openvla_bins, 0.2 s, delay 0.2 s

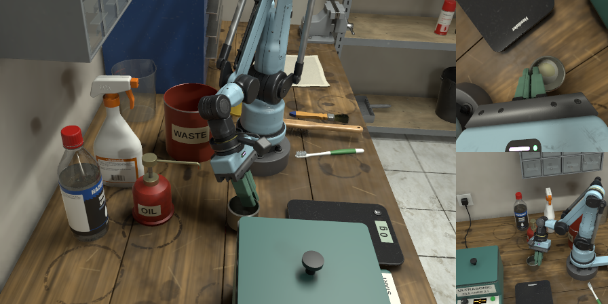R 45 98 925, 33 86 39, -47 51 -72, 7. Camera 679, 4 -80 -59

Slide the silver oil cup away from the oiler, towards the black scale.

128 133 129 129 128 128 73
